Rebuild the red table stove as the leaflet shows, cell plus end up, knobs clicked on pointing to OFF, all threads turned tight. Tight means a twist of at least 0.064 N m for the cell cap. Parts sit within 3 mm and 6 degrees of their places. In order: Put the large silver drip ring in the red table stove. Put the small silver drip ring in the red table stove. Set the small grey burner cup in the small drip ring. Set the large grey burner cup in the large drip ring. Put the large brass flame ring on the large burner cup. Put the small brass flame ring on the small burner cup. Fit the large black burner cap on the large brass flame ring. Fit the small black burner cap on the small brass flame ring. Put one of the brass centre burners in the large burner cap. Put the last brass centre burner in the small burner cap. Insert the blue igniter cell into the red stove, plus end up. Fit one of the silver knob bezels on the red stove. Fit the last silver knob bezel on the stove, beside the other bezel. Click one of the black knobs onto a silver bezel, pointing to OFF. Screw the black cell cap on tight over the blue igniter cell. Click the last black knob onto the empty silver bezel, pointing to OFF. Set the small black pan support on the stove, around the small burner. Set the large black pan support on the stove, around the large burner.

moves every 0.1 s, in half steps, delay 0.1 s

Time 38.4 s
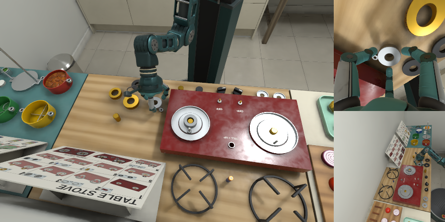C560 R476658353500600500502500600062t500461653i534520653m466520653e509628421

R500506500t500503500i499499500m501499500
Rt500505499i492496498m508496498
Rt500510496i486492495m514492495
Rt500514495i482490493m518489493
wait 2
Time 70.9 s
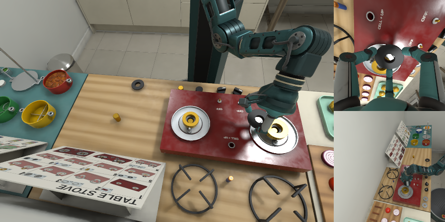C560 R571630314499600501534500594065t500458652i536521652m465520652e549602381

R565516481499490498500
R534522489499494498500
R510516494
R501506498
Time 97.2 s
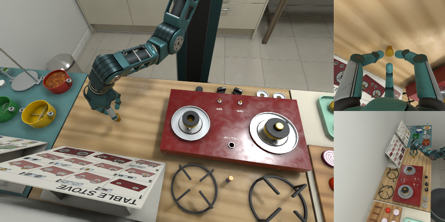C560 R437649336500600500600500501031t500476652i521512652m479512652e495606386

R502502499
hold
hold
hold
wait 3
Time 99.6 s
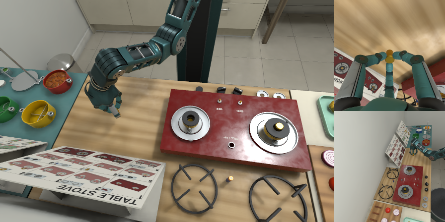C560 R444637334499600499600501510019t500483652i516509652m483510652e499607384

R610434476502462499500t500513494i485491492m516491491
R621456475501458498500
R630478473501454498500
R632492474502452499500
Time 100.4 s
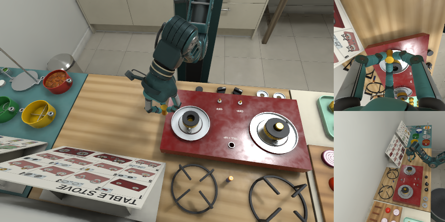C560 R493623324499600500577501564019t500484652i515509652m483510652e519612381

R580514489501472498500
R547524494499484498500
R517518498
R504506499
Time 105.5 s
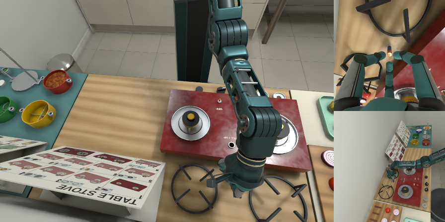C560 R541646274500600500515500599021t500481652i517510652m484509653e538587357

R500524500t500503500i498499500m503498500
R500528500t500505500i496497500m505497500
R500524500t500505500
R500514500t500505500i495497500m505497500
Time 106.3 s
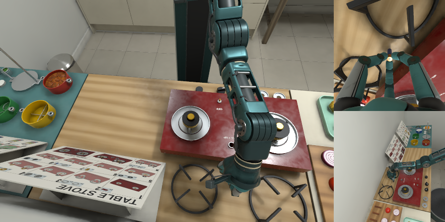C560 R541652274500600500516500599010t500487652i512507653m489506653e538587357

Rt500513493i483490490m517490489
Ri484491490
hold
hold
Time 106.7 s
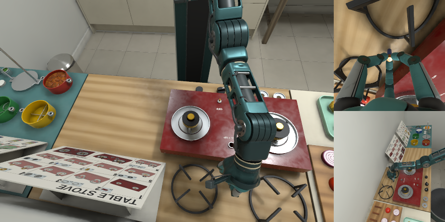C560 R541652274500600500516500599008t500488652i511507652m490506652e538587357

hold
R500496500
R500486500e501484498
R500472500e501466498
R500458500e501456498
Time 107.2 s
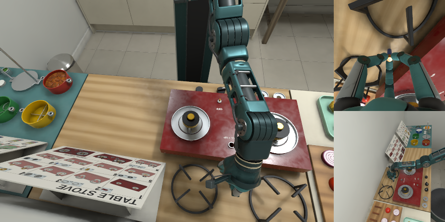C560 R541650274500600500516500599008t500488652i511507652m490506652e538586357

R500448500e502458501
R500446500e501460502
R500454500e500460500
R500460500e500460500
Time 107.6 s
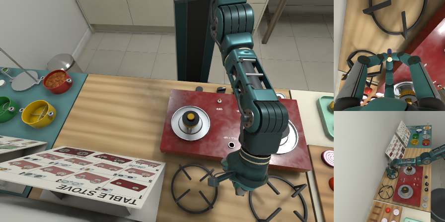C560 R541638274500600500516500599008t500488652i511507652m490506652e538574357

R500460500e500460500
R500458500e500460500
R499462502e500460500
R499460502e500458500
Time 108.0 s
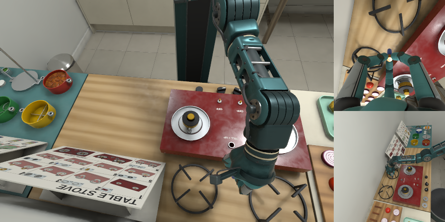C560 R541629274500600500516500599008t500488652i511507652m490506652e538566357

R500458500e500456500
R500464500e501456498
R500478500e501464498
R500492500
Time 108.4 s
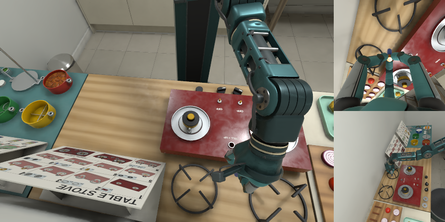C560 R541622274500600500516500599008t500488652i511507652m490506652e538559357

hold
hold
hold
hold
R504498522500502500500
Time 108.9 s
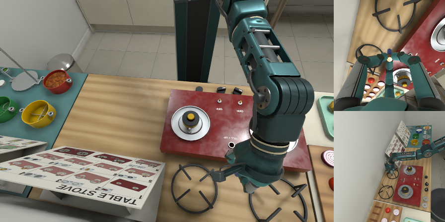C560 R541622274500600500516500599008t500488652i511507652m490506652e538557357

R508500546
R511504574500506500500
R513504589500508500500
R512524591502508501500
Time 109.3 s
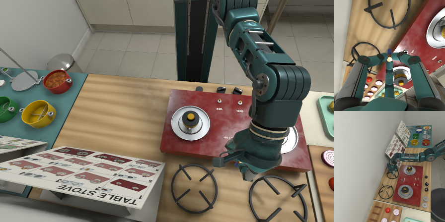C560 R542622283500600499518501598008t500488652i511507652m490506652e539569366

R511546580502506501500
R509554552502504501500
R504548522
R501530504
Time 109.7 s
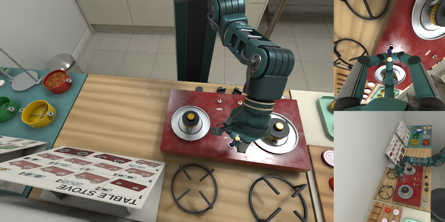C560 R545631300500600499523501597008t500488652i511507652m490506652e540584382

hold
hold
hold
hold
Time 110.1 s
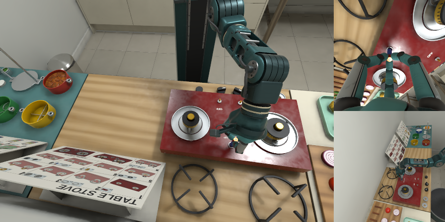C560 R545634300500600500522500597008t500488652i511507652m490506652e540584382

hold
R500502500502500499500
R500504500
R500506500
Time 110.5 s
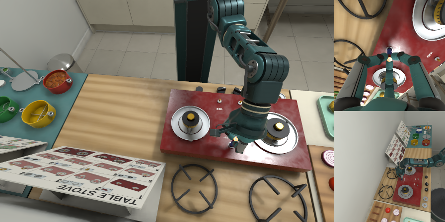C560 R545634300500600501523499597008t500488652i511507652m490506652e540583382

R500508500
R500512500
R500512500
R500510500
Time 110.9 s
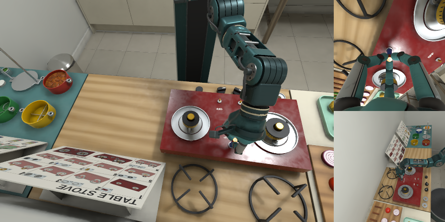C560 R545636300501600501522499597008t500488652i511507652m490506652e540583382

R502510501
R501512502
R499512502
R500512500
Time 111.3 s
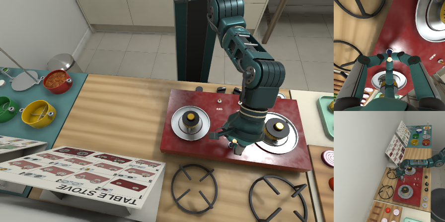C560 R545638300501600501522499597008t500488652i511507652m490506652e540584382

R501510498
R500510500i485490490m515490490
R500510500i485490490
R500512500i485490490
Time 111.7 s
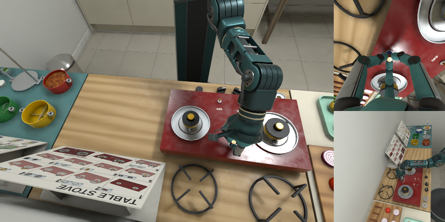C560 R545641300501600501522499597008t500488652i511507652m490506652e540584382

R500510500i485490490m515490490
R500512500i485490490m515490490
R500512500i485490490m515490490
Ri485490490m515490490
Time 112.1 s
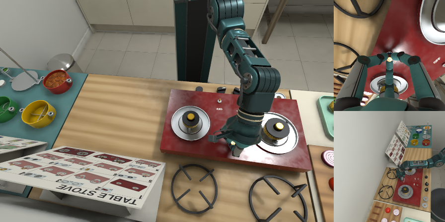C560 R545643300501600501522499597008t500488652i511506652m490506652e540584382

Ri485490491m515490490
Ri485490490m515490490
Ri485490490m515490490
Ri485490490m515490490
Ri485490490m515490490
Ri485490490m515490490
R498502501i485490490m515490490
Ri486490490m515490490
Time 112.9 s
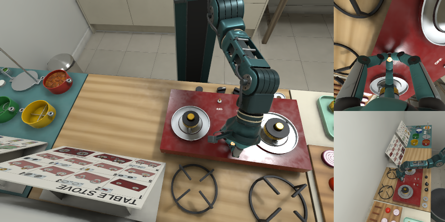C560 R545644300501600501522499597008t500488652i511506652m490506652e540584382

Ri486490490m515490490
Ri486490490m515490490
Ri486490491m515490490
Rt500506497i492494495m508494495
R500500500t500501500i499499500m501499500
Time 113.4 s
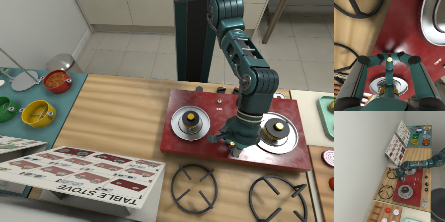C560 R545644300501600501523499597008t500488652i511507651m490506652e539584382

Rt500499500i501500500m499500500
R502498501t500498500i501501500m499501500
Rt500498499i501501499m498501499
R500498500t500498499i502501499m498501499
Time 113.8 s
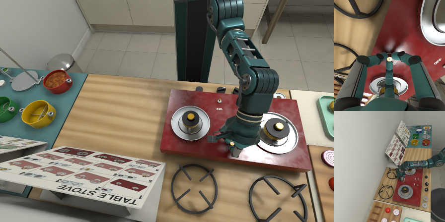C560 R545644300501600501523499597012t500486652i513508652m488507653e539584382

Rt500497500i503502500m497502500
Ri502501500m496502500
Rt500498501i502501501m497502501
R502490501t500494501i504503501m494503501
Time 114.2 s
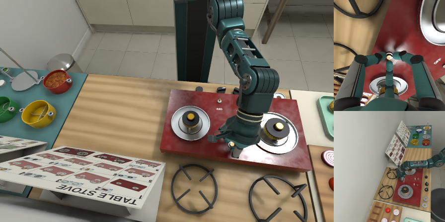C560 R545644300501600501523499597018t500483652i515509652m485509652e539584382

R505472504500502500500t500489501i509505501m491505501
R519454514500508500500t500484500i513508500m487508500
R544444535500518500500t500486500i512507500m488507500
R568448556502528501500
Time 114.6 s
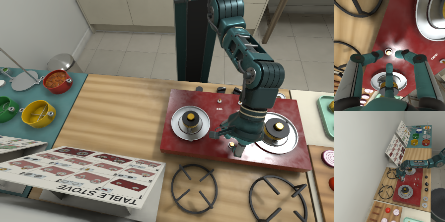C560 R547638301501600501525499597037t500472653i523513652m477513653e540585383

R584466571502538501500
R594484580502546501500i502501500
R595494584502550501500
R595502586502552501500
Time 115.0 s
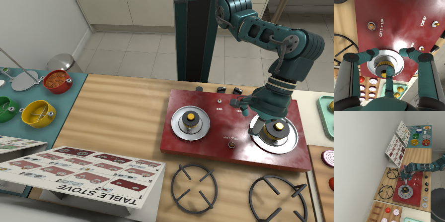C560 R563630315501600500550499587055t500464653i531518652m469518653e548588390

R593506586502550501500
R590514587500548500500
R590524587500546500500
R587538582499542498500
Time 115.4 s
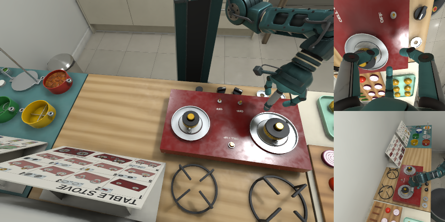C560 R583631334501600499578500563056t500464653i531518652m469518653e558588397

R585552575497536495500
R573568566499530496500
R559578551504526501500
R539576533507522504500
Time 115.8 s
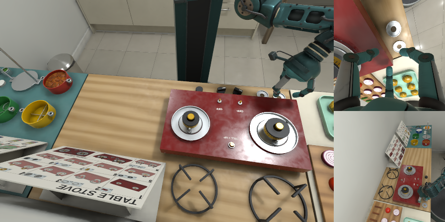C560 R601642350503600496592499539056t500464653i531518652m469518653e566587402

R521560516506512502500
R507538506
R499516502502502499500
hold
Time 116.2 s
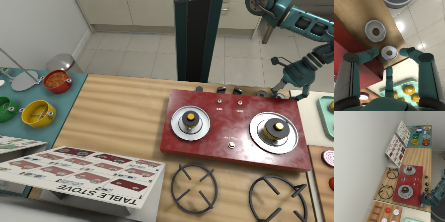C560 R607656355500600500596500529056t500464653i531518652m469518653e572583400

R500498500500500500500
R500500500
hold
R500506500
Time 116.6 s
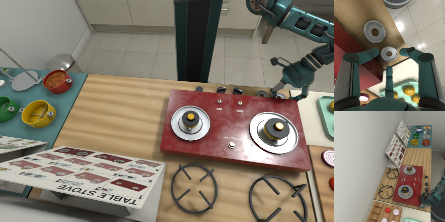C560 R606656355500600500596500529056t500464653i531518652m469518653e573583400

R501516498
R499522498t500506500i496498500m505497500
R498524499t500511500i491495500
R500518500t500506500i495497500m505497500
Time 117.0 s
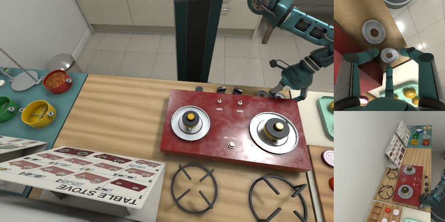C560 R606659355500600500596500529054t500465653i531518652m469518653e574582399

Rt500505500i496497500m505497500
Rt500504499i496498499m504498499
Rt500509497i490494496m510494496
R499504502t500514495i483490493m516491493
Rt500515494i482489492m517490492
hold
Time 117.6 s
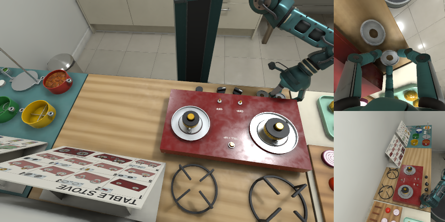C560 R606661355500600500596500529042t500472653i526515652m474515652e574581398

Rm516491493
Ri483490493
R500492500
R500474500498498499500
R496450499497496497500
R487426494494490492500
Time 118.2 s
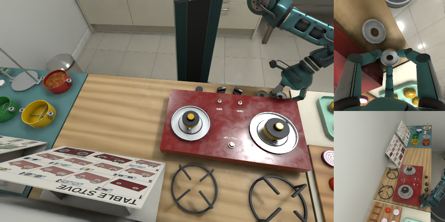C560 R606655355501600499595499530042t500472652i526515652m475515652e572584401

R473416486490486491500
R445420473491484495500
R421436464494484500500
R403456461498486506500
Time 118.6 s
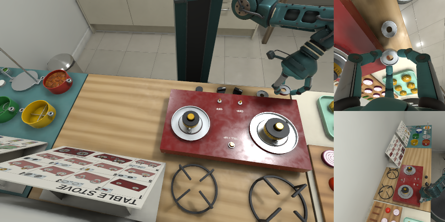C560 R596639349506600493591497541042t500472652i526515652m475515652e561590405

R392474464504488509500
R386488469508492508500
R389500474507494506500
R398514480505496504500
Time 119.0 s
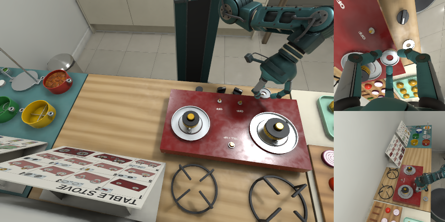C560 R575636343502600498588500547042t500472652i526515652m475515652e553593405

R414526489503498503500
R450536494501498502500
R482536499
R498520501i483489493
